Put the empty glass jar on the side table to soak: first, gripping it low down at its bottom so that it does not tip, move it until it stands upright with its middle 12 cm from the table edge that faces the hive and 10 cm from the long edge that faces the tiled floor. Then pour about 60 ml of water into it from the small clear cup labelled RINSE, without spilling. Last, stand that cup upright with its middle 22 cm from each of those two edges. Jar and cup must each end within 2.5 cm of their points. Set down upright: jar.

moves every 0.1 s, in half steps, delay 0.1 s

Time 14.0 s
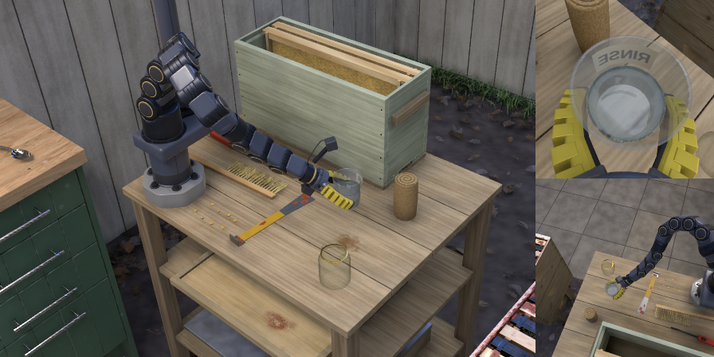C538 R522768571581558496495500400057e454699562

R486486440500518500500
R488490454500514500500
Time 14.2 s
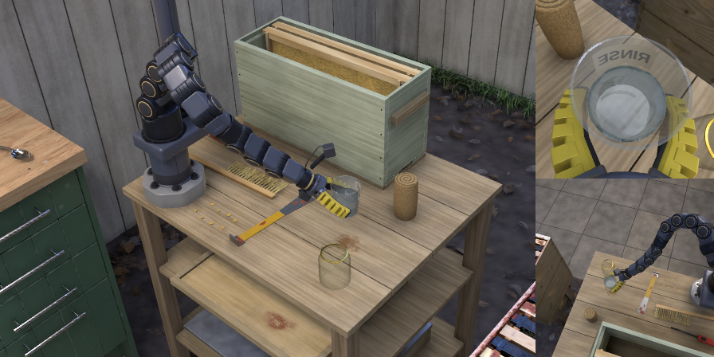C538 R520766563581558489486500401057e451698560

R492496470500510500500
R496498484
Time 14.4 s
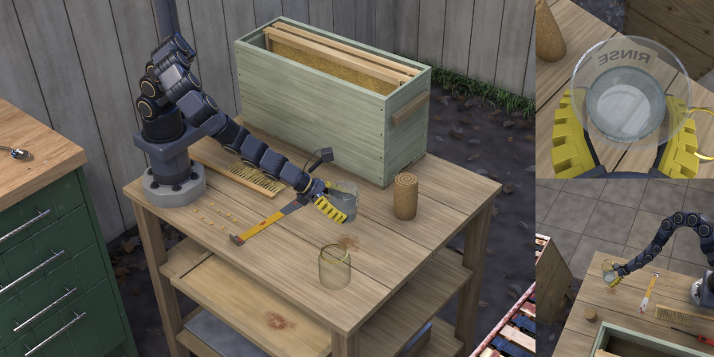C538 R519765558580558484481500402057e450697559

R498498492500502500500
hold
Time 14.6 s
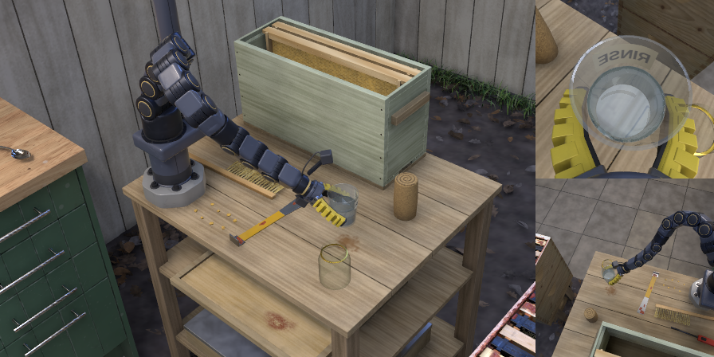C538 R518765556580558483479500402057e449697559

hold
R499500498505504502500
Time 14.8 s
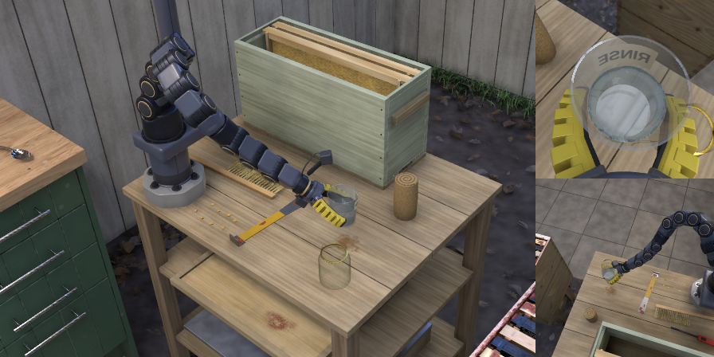C538 R518765555580558482478500402057e449696559

R501500497513510504500
R501500493526520507500
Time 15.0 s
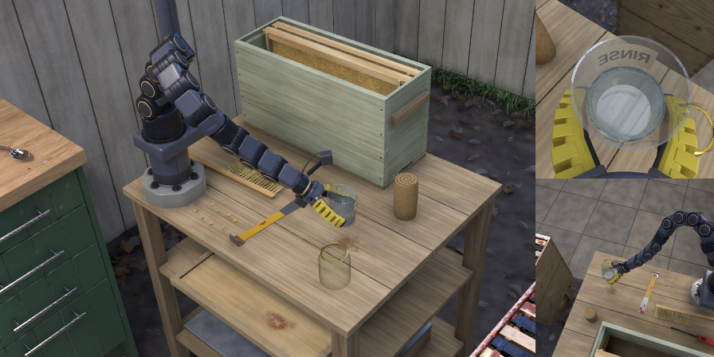C538 R518765555579559482477502403057e449696559

R501500488536532509500e522474509
R502498486546544506500e535466512
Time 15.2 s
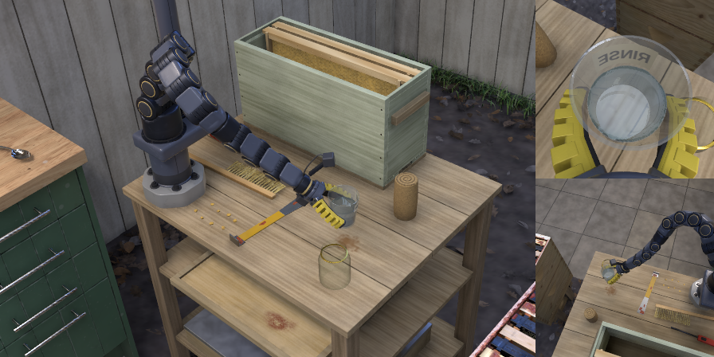C538 R518765555576562482470510405057e450695559

R503498483553552503500e538466513
R503498483555558497500e531474509
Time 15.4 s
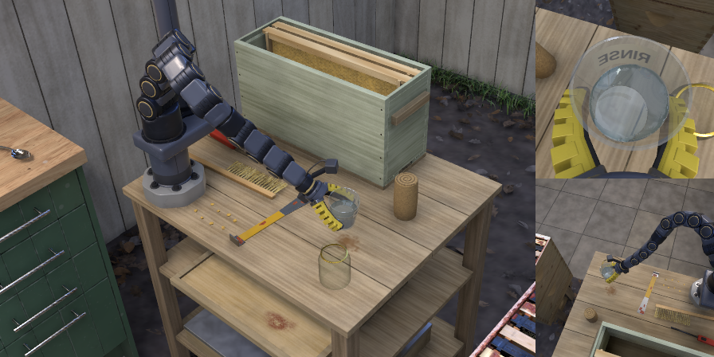C538 R518765553571568481455524414057e454691560

R502498486552560492500e523484506
R500498487544554489500e510492502
